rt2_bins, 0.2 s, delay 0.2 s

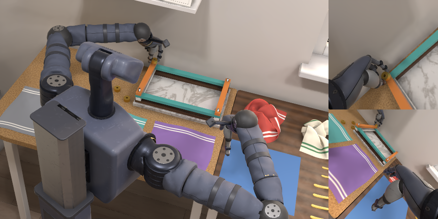R 405 -245 932, 0 0 -100, 74 67 0, 96, tips 15 -12 123, 21 106 124, 4 106 125, -13 107 122, -28 104 102. L 636 271 871, 0 0 -100, -97 -22 0, 3, tips 3 -34 125, 29 -60 126, 7 -44 69, -10 -42 61, -22 -41 56. Base. Camera -675 -733 2144, 59 42 -69, 63 -77 8

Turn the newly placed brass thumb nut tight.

0 128 128 128 128 128 128 0 128 128 128 128 128 128 128 128 128 128 128 128 128 128 128 128 128 128 128 128 128 220 135 133 128 121 124 128 128 128 128 128 128 128 128 128 128 128 128 128
